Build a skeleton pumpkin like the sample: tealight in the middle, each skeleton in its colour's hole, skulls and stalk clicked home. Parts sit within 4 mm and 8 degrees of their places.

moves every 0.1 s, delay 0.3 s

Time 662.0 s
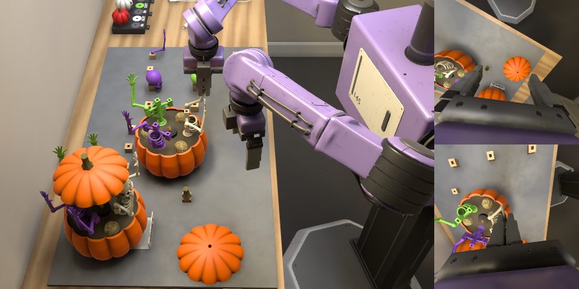C549 R487717481497600502600503504007e524677554 L511703422500600500526500403094e562639356

hold
hold
hold
R500498500
R500496500
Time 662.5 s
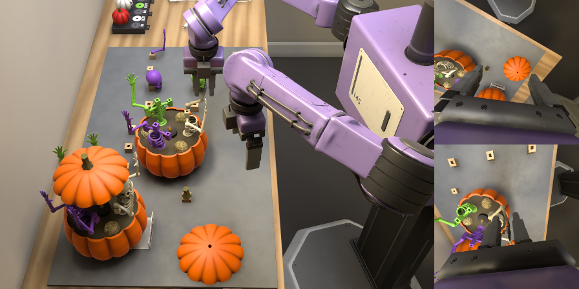C549 R487717480497600502600503504026e524677554 L511703422500600500526500403094e562639356

R500491500
R500481500
R500470500
R500462500
R501461500
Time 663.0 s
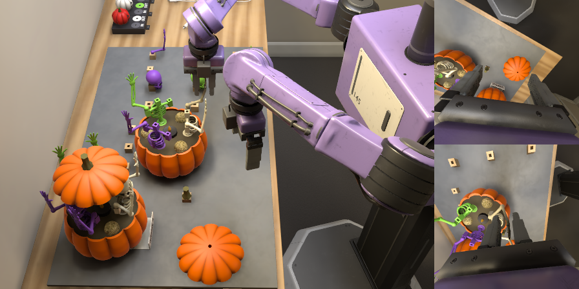C549 R487716481497600502600503504026e524677554 L511703422500600500526500403094e562639356

R501468501
R502478504
R505488512
R510495523e514504517
